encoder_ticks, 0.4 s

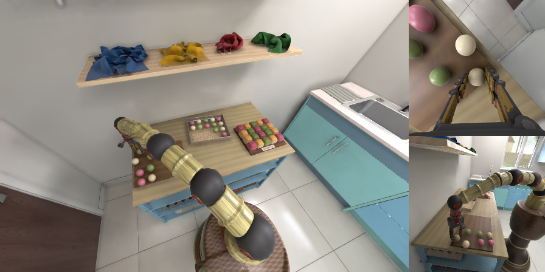R joints -34 63 11 39 0 67 74, 719 462 898, -1 0 -100, 64 76 0, 43. Torso joints 256. Base. Camera 54 176 1741, 61 -19 -77, -29 -96 1
1664,2768,2174,2492,2050,2805,2888,43,256,0,0,2048

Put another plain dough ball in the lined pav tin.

1674,2711,2181,2529,2050,2817,2878,42,256,0,0,2048
